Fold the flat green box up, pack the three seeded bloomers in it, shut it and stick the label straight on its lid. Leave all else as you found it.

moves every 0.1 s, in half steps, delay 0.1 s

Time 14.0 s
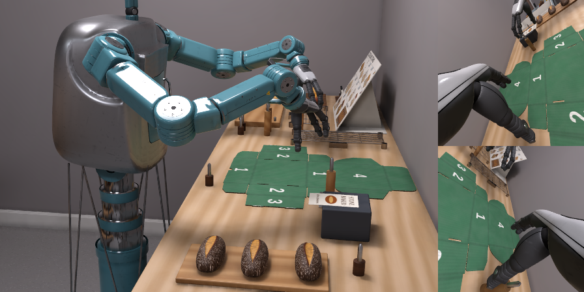C517 R559610635517598505565485574096t515488623i521606624m504606625e474585586 L571607727507599484460517590096t515512623i521394624m504394625e502583794

R490488498512496508500
R492492499508498506500
R496494500
hold
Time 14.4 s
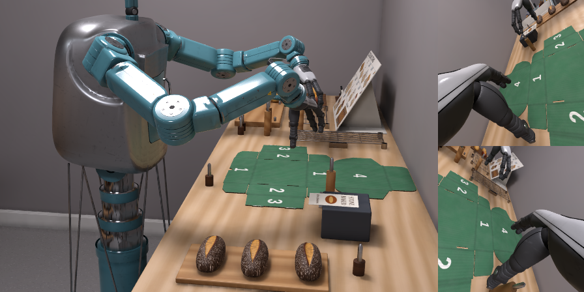C517 R557607635512598513564482575096t515488623i521606624m504606625e474585585 L571607727507599484460517590096t515512623i521394624m504394625e502583794

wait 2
Rm500497500
Ri498500500m500480498
Ri496500500m500453483
Ri495500500m502445459
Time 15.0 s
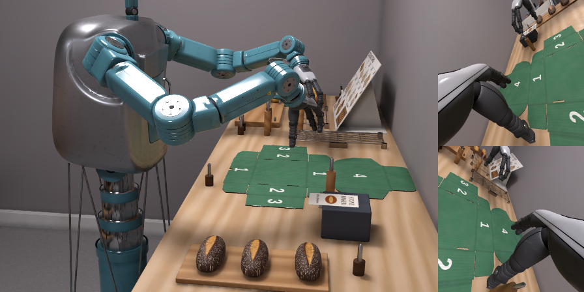C517 R557607635512598513564482575096t515488623i520606624m504592624e474585585 L571607727507599484460517590096t515512623i521394624m504394625e502583794

Rm502462454
Ri498500500m502485468
hold
hold
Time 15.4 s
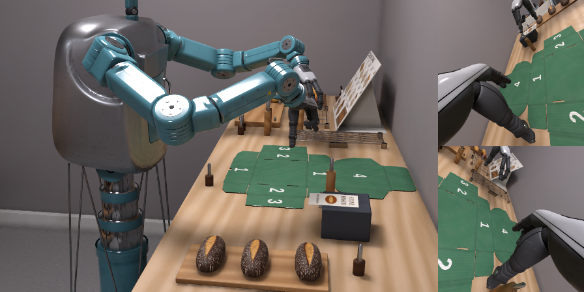C517 R557607635512598513564482575071t515488623i516605624m506544576e474585585 L571607727507599484460517590096t515512623i521394624m504394625e502583794

hold
Lm500503500
Li498500500m500520498
Li496500500m500547483
Li495500500m502555459
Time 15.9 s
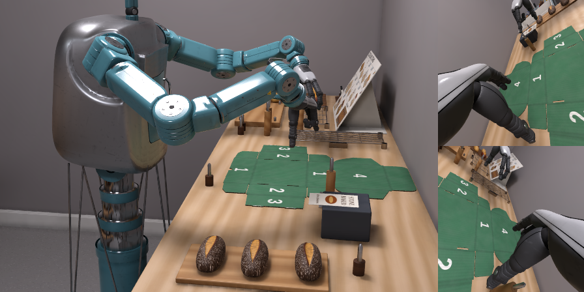C517 R557607635512598513564482575072t515488623i516606624m506543575e474585585 L571607727507599484460517590090t515512623i519394624m504419622e502583794

Lm502538455
Li498500500m502515468
hold
hold
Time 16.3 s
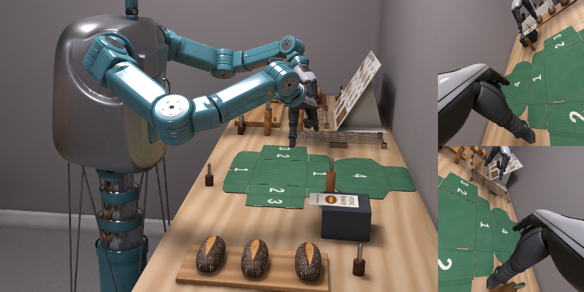C517 R557607635512598513564482575072t515488623i516606624m506543575e474585585 L571607727507599484460517590071t515512623i516395624m506456576e502583794

R504512500497498501500t500501500i500499500 L505512498t500499500i500501500
R510526498t500506502i500494502 L512526497502502501500t500494501i500507501m500500499
R514534498496498498500t500511501i500489501 L515534496502504501500t500489501i500511501
R514538498495498498500t500514500i500485498 L518536495502504501500t500486501i499514498
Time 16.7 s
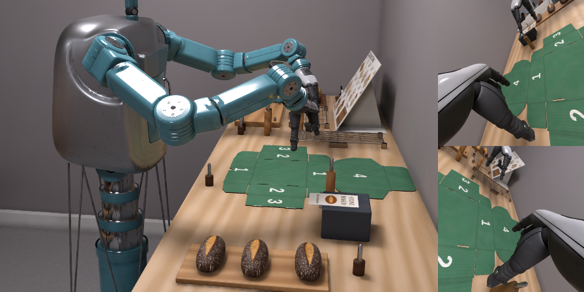C517 R558612634512599512563484576063t515493625i516599626m506543575e474586587 L573612727506599485462516591062t515506624i516402625m506457574e503584791

R516542499495496498500t500511498i500488496 L520542494502504501500t500487495i500514491
R519548498495496498500t500509493i500490489 L523546493504504500500t500488489i500514484
R519552498495496498500t500511486i500489484 L521548492504504500500t501488483i501509485
R517552497494496499500t500510485i499496492 L520548494504504500500t500495490i500503492
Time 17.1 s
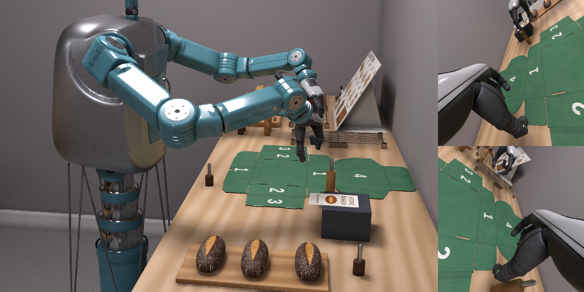C517 R562622634513599508561486578037t516509618i516581614m506543575e476589590 L577621726505599487465514592034t516488614i516421610m506457574e506586785

R516552499494498499500t500504491i500497493 L520550496504504502500t500496493i500501498
R516550499495498498500t499501498i500500499m500500499 L518552495502504501500t499497499i500502500
R513552500496498500500t500504500i501495498m500500498 L515552496503502499500t500499498i500501500
R511552500496500500500t500502499i500499500m500500499 L512554497504500500500t500498499i500502499
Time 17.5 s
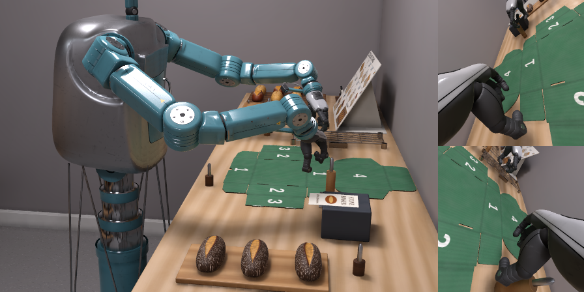C517 R566633633513599504559489580031t515515609i516578609m506543574e478592595 L581632725504599489467512594029t516484608i516423608m506457574e508588778

R508554501496500500500t501505498i501496499m500500498 L510554498504500502500t500500499i500499500
R507554499497500503500t500499498i500502499m500500501 L508554497504500502500i500499500
R507554499497500503500i500502499 L506554496504500500500
R506552501 L505552498504500500500
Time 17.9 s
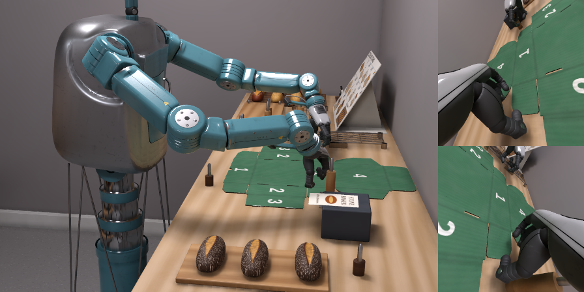C517 R567644633511599502559492580028t516517607i516577608m506543574e480594600 L583644724503600491467509594029t516484607i516422608m506457574e509590771

R504542502t500499500 L504542500
R500530500 L502528501
R501520498 L500520500
R500512500 L500514500
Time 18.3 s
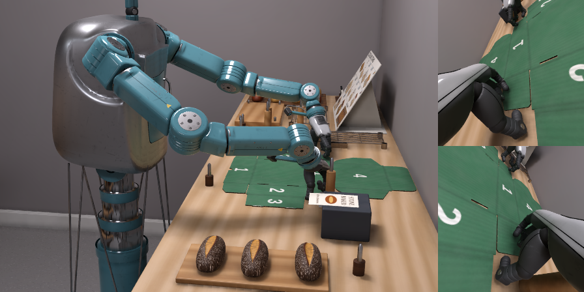C517 R568651633512599501559492580030t516516607i516578608m506543574e480596603 L583651724503600492467508594029t516484607i516422608m506457574e509590767

R500512500499500502500 L500512500
hold
hold
R502512505 L499510493
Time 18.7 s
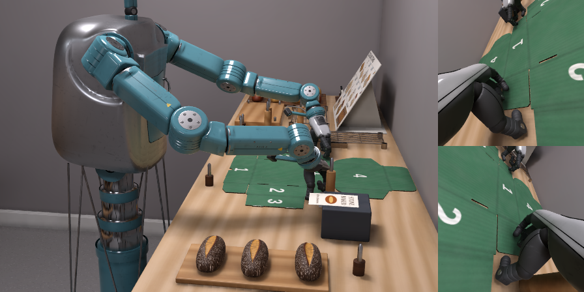C517 R567651633511599500560493580029t516516607i516578607m506543574e481596603 L583651724503600493467508594029t516484607i516422608m506457574e510590766

R501510512 L499510488
R501510516 L497508483
R501508516503500499500t501500500 L496506485497500501500t501500500
R501502512510500493500t502500500 L496502489488500497500
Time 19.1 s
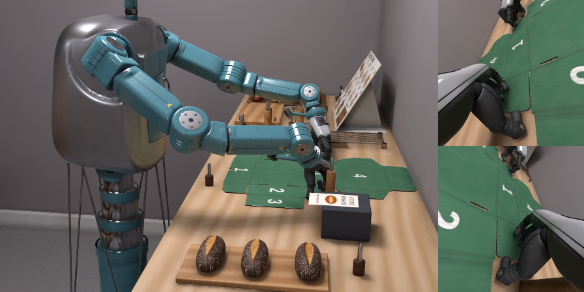C517 R568651635512599500560493580030t514515607i516578607m506543574e481596604 L583651722503600493467507594030t514484607i516422608m506457574e509591766

R500498509519500487500 L497496492476500494500
R499494508525500483500 L497492492471500491500t503499499
R499490508525500483500t503502499 L497490492473500492500
R500488509517500488500 L498488490480500495500t504498499
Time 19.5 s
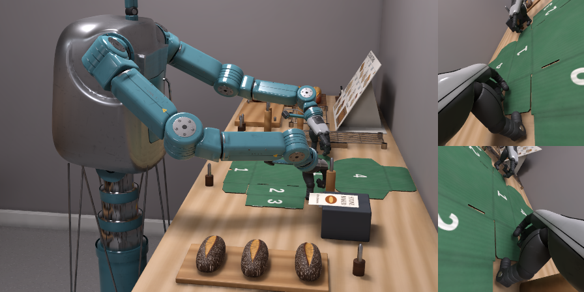C517 R568649635522597514558476578031t514514608i516578607m506543574e476600601 L583649722509597477468525591031t514486607i516422608m506457574e506595770

R501486512510500493500t504503499 L499484488
R502478514506500496500 L497478488492500499500
R501470518508500497500t505504498 L496472485492500499500t504497498
R503462523509504495500 L497464479492496499500e492504523
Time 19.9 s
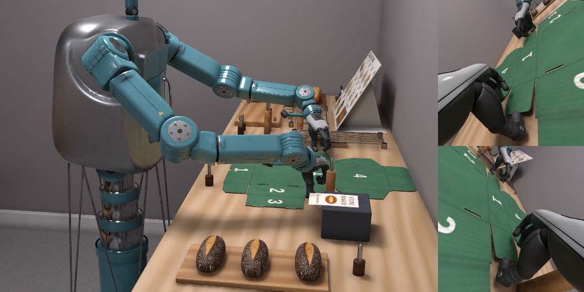C517 R568645635525595518557470577032t514514608i516578607m506543574e475601600 L583645722511595472468530590031t514486608i516422608m506457574e505596773

R504456530509508495500t505505498 L496456470492492499500t505496498
R506458540510510498500e495498491 L495458463490490498500
R508464545510510498500t505504498e499498497 L494466455490490498500
R510476551512508499500e502504505 L493478453492490499500
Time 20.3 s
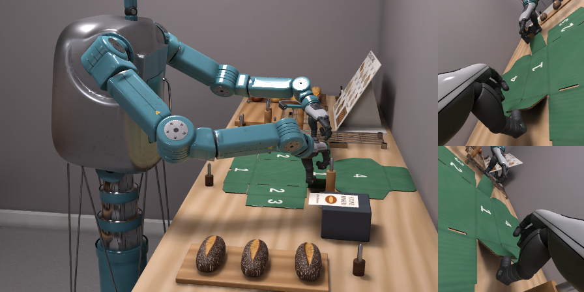C517 R569635640529593521561465571027t516518606i516578607m506543574e473600597 L583634717515593468463536586027t517482606i516422608m506457574e503596778

R511486553512508499500 L492488450492488499500
R511502553512508499500t503498500 L493500448490488498500t501502500
R511516553511510500500t502496501 L494514447490488498500
R510530551508510501500t500495502 L494530447495488498500t500504501
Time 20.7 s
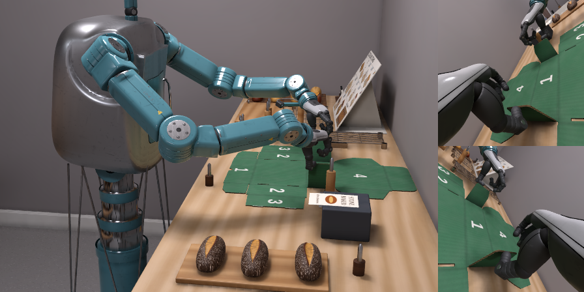C517 R571632651531592526565460565025t519520605i516578607m506543574e475601600 L582631707519591464457541580025t519480605i516422608m506457574e502599777

R513530548508512501500t499495501 L495538449498486499500t499505501
R508522545504512500500t498496501 L495522454498486499500t499504501
R506522545501514498500 L491522456498486499500t498503500
R509530539501516498500t499498500 L494530460498486499500
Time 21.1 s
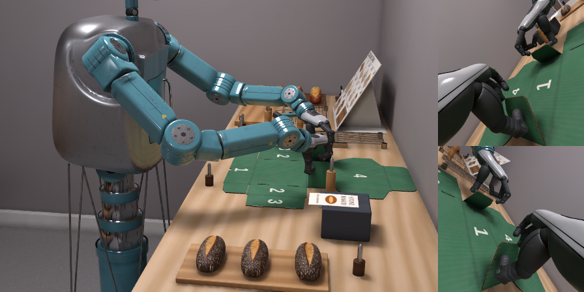C517 R573638660532591526571458557031t518515607i516578607m506543574e476605606 L581638697523591465449542575030t517485607i516422608m506457574e500603772

R508534535500514500500t499499500 L497534463500486500500
R506532525500512500500t499500500 L498530475501488498500
R504524515500508500500t499500499 L498524486501492498500
R502514505500504500500 L500514496500494500500
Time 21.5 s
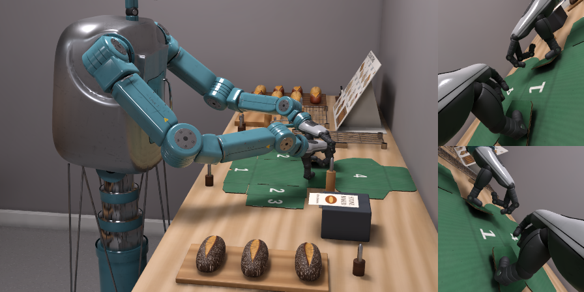C517 R575644666534591523576458551031t516515607i516578607m506543574e475609612 L580644691527591467443542571030t516485607i516422608m506457574e498607768

Rt499501499 L501506498
Lt499500500
R500502500
hold
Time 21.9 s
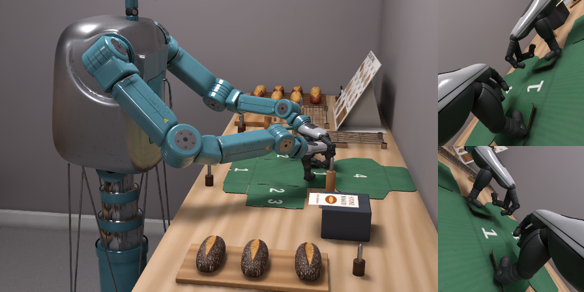C517 R575645666535591523576458550030t516516607i516578607m506543574e475609613 L580644691527591468442542570030t516485607i516422608m506457574e498607767

Lt500500499
hold
R501502498 L502502501
hold
L501502498
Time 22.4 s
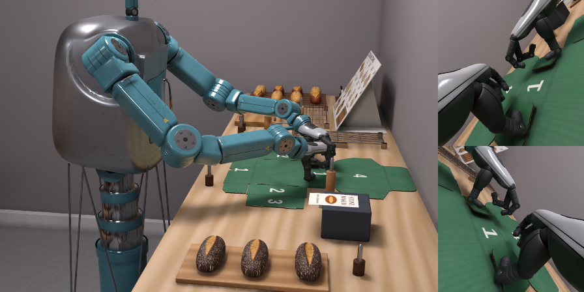C517 R575645666535591523576458550029t516516607i516578607m506543574e475609613 L580645691527591468442542570030t516484607i516422608m506457574e498607767

hold
hold
hold
R500482487499502502500t500499500 L503480512t500506506i499494507
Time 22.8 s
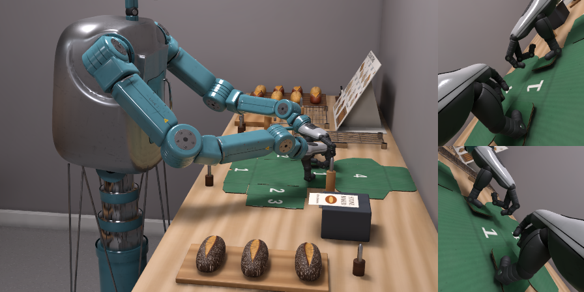C517 R575645666535591523576458550029t516516607i516578607m506543574e475609613 L580645691527591468442542570030t516484607i516422608m506457574e498607767

R497460472498504504500 L504458526t500514514i499489516
R491438463498506505500 L501436538t499518516i499488515e505478546
R481428459497506507500 L495424544t497518510i500485509
R467424465496506509500 L488418545t501510504
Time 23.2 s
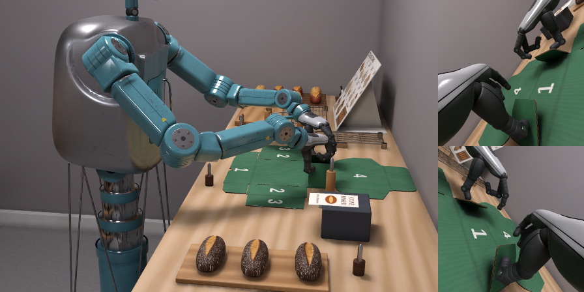C517 R573633658532593520579462548030t516516607i516578607m506543574e474606606 L580632698527591468442542570057t515503624i514406625m506457574e499603776

R451434478495506511500 L483424538500502500500t502503501i501494500
R434462501495508511500t500501500 L480456520505508502500t501500500
R419490523495508511500 L479490502511514505500
R414506535496506509500 L475512488516520509500
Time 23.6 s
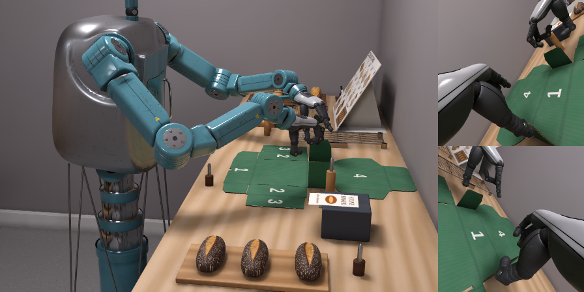C517 R559624658526595515584470545029t516516607i516578607m506543574e469607600 L576622703524592470446538575061t516506624i515403626m506457574e500599782

R415510538496506509500 L470516484518524508500
R414512540496506509500 L464516482520528509500
R414514540496506509500 L464516482522528510500
R414514540495506511500 L466518482522528510500
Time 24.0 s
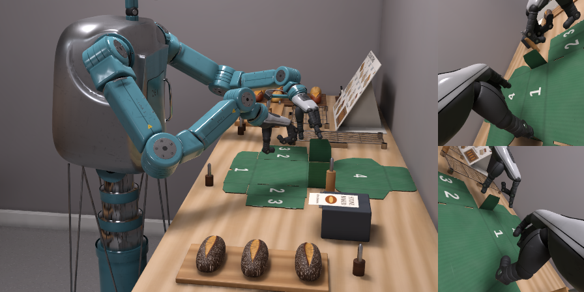C517 R540627665521597511588477541029t516516607i516578607m506543574e462613601 L569626700513597481459523588061t515507624i515404627m506457574e503596779

R416514539495506511500 L469518481522528510500
R416518539496506509500 L471520482522526510500
R419526538496506509500 L472524485520526509500
R428544538495506511500e471524524 L474534486517522506500
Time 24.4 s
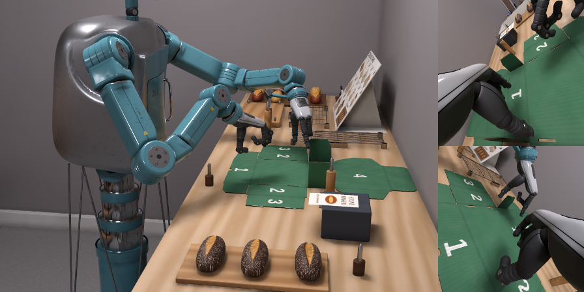C517 R522631673515599507591484537029t516516607i516578607m506543574e456619606 L562631696503600495477506597061t515507624i515404627m506457574e507593773

R440562536495506511500e468524523 L475548487513518501500
R452576533496506509500 L482570492508512497500
R461578528496506509500 L490582493502508495500
R477560518 L496566498
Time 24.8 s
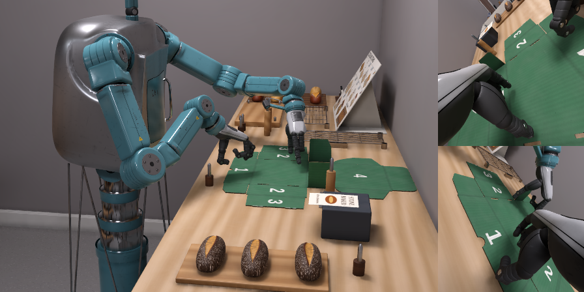C517 R510646680508600503594492533029t516516607i516578607m506543574e449624611 L558644695504600501487500599061t515507624i515404627m506457574e506597769

R490536507 L498538499
R498522499 L499528502503500499500
R503516499 L501532503t500498501i500494498
Li500492498
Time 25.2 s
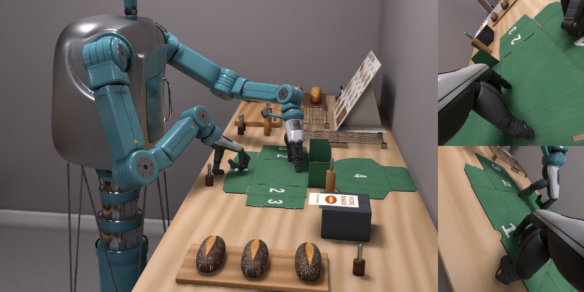C517 R508651681507600503594492533029t515517607i516578607m506543574e446625611 L558647694506600500488501599063t515509624i515405627m506457574e505598768

Rt501499500 L500534504i500491497
Lt500497501i500490497
Lt500494501i500497499
R505508498 L499532506t500490502i500503501m500500498
R511508496 Lt500486503i500508502m500500497
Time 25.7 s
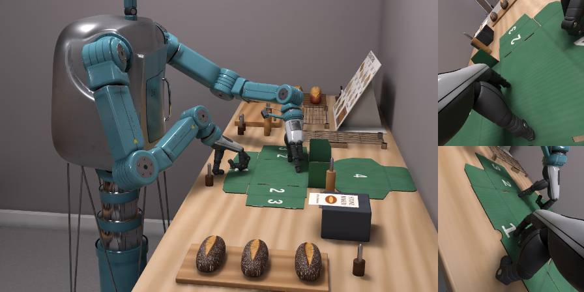C517 R508651681507600502594493533029t515517607i516578607m506543574e446625611 L558647694506600500488501599065t515509624i515402626m506457574e505598768

R518508495t501499500 L498532505m500500497
R520510494t501499500 Li501507502m500500497
R519510493501500498500 L499532506t501486503i501508502m500500497
R514506493505500485500 Lt501484503i501510502m500500497
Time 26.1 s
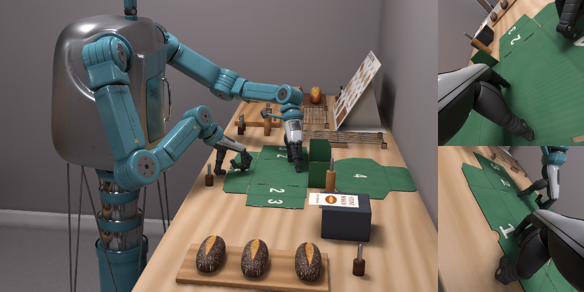C517 R511651681507600503594493533030t517516607i516578607m506543574e447624611 L558647694506600500488501599064t514509624i514402626m506457570e505598768

R510500493509500471500t499499500 Lt501483503i501511502m500500497
R504496495512500464500 Lm500500497
R504494495513500462500t498500500 Lm500500497
R504492495513500462500t497501500 Lm500500497
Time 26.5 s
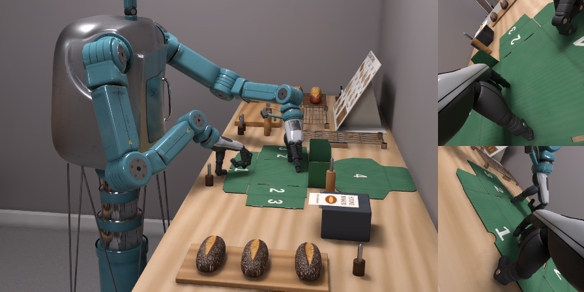C517 R512649680526596510591472532031t518514607i516578607m506543574e437625607 L558647694506600500488501599064t514508624i514402626m506456566e505598768

R504490495513500462500e444500483 Lt501485502i501510502
R502490495513500462500e444500488 Lt501486502i501509502m500499498
R504490495511500466500t497503499e444500497
R507490494506500476500t496504498 Lt501487503i501507502m500499499
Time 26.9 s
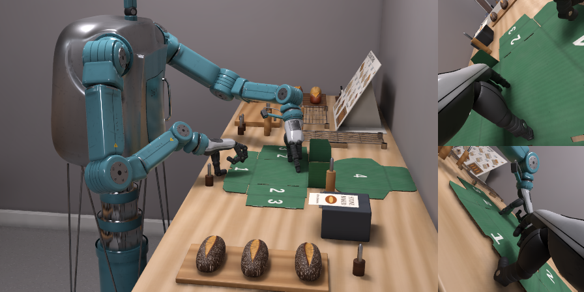C517 R511645680550585518580447528032t517514608i516578607m506543574e426625604 L558647694506600500488501599064t514508624i514402626m506456563e505598768

R513488495 Lt501489502i501506501
R517482497
R521474497501502498500t497503498 Lt501487502i502507502
R528466495499508502500
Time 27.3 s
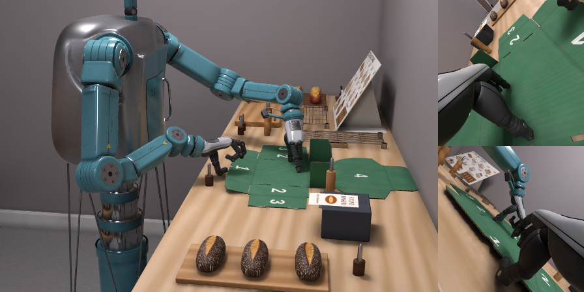C517 R512643680555581519577442527031t515515607i516578607m506543574e425625604 L558647694506600500487500599064t514508624i513404626m506455563e505598768

R537460495498512505500t499504498 Lt501487502
R543460493496514509500 Lt501488502i502505501
R548464491497514512500 Lt502489502
R551472490497514512500 Lt502490502i503504501
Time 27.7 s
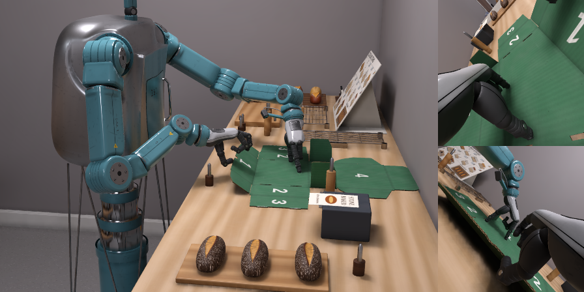C517 R517635678552585513582447521028t515517606i516578607m506543574e434627609 L558647694506600501487500599063t513508624i512403626m506455563e505598768

R553480489498514510500 Lt502491502i503503501
R553492489498514510500t499500500e554498522 Lm500500501
R554504487497514512500t500499500e550496521 Lt501492502i502502501
R554510487499514508500
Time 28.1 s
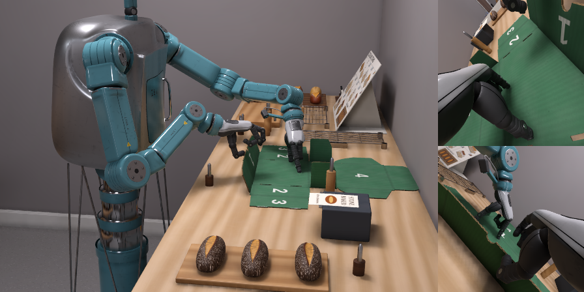C517 R527632676546589507588454513028t515518606i516578607m506543574e444627615 L558647694506600501487500599064t514508624i513403626m506455563e505598768

R551516488500514504500t500499500 Lm500500501
R551520488500514500500t500499500 Lt501491502i502504501
R550522487500514500500 Lt502490502i503505501
R540520490500512500500 Li503506502m500500499
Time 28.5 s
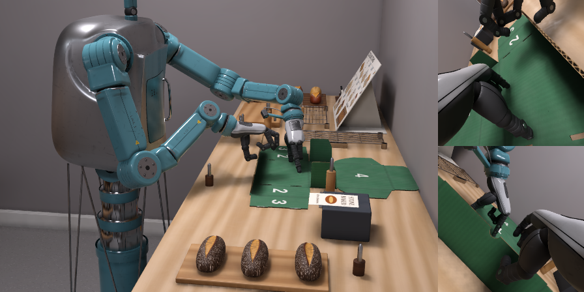C517 R536635674543590502590456504029t515517607i516578607m506543574e449627620 L558647694506600501487500599063t514507624i512402626m506455564e505598768

R530516492500510500500t500499500
R519510493 Lt501493501i502504501
Lm500500501
Lt501491502i502506502m500500501
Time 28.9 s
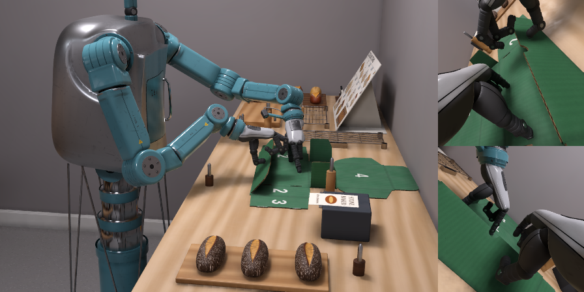C517 R540637673543590500590457499030t516516607i516578607m506543574e450627622 L558647694506600501487500599064t514507624i513402626m506455563e505598768

Lt501492502i502505502
R508504497 Lt501495501i502502501m500500501
R511508496 Lm500501502
R509510495 Lt502491502i503505501
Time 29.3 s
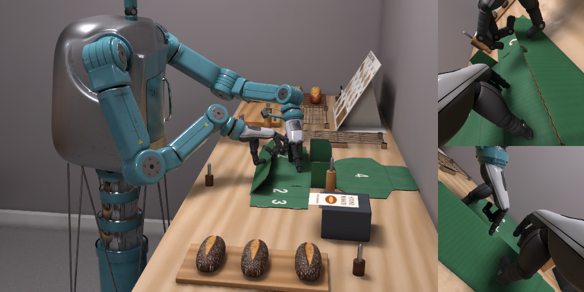C517 R541637673543590500590457499030t516516607i516578607m506543574e450627622 L558647694506600501487500599064t514508624i512402626m506455565e505598768

R494500495499494502500 Lm500500499
R473488492498488504500
R452486489499482506500 Lt501493501i502504501m500500499
R439492483499478508500e471492438 Lt501495501i502502501m500500501
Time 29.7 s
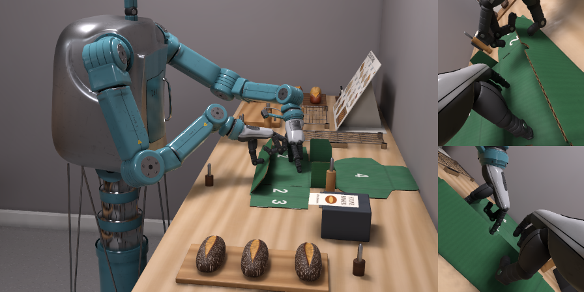C517 R537636672542591502591458504030t516516607i516578607m506543574e447626617 L558647694506600500487501599064t514507624i513402625m506456564e505598768

R435498473499478508500e465484427 Lt501496501i502501501m500500503
R440502462499480506500 Lm500500504
R453502448500482504500 Lt501497501i502500500m500501504
R468502435501486503500 Lt501495501i502501500
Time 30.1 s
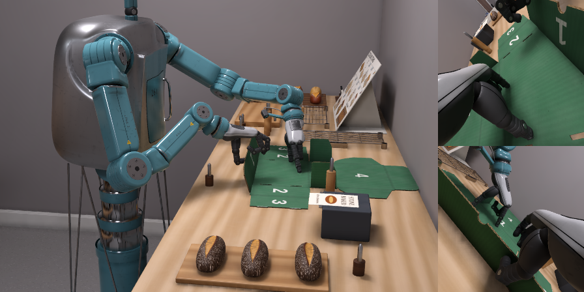C517 R523635666537593507591462519030t516516607i516578607m506543574e439622601 L558647694506600501487500599064t514508624i513402626m506456568e505598768

R478500427502488501500 Lt501491502i502505501m501500500
R484500429500490500500 Lt501489502i502506501m500500497
R489502442499492502500
R495502458499494502500 Lm500500497
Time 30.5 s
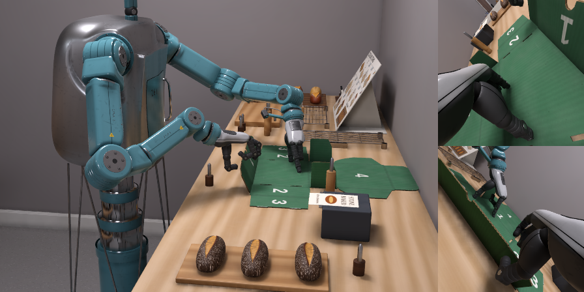C517 R518635651536593510589462526030t516516607i516578607m506543574e431611584 L558647693506600500487500599063t513509624i513404626m507456567e505598768

R499502478500496500500 Lm500500497
R503502493
L496532509501500503500
Lt502490502m500499499
